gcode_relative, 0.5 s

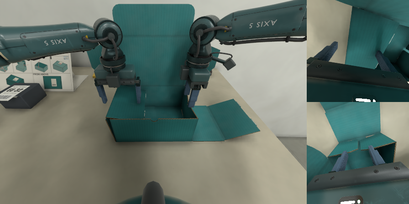R 467 -127 120, 1 1 -100, -100 1 -1, 60. L 464 112 114, 1 -1 -100, 0 -100 1, 110. Base. Head 0 39. Camera 114 0 384, 78 0 -63, 0 -100 0

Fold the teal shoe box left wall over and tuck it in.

T1 G91 G1 X0.0 Y0.0 Z0.0 A0.0 B0.0 C0.0 S60.6
T2 G91 G1 X0.6 Y-12.7 Z-7.0 A-0.2 B-0.1 C0.6 S65.8
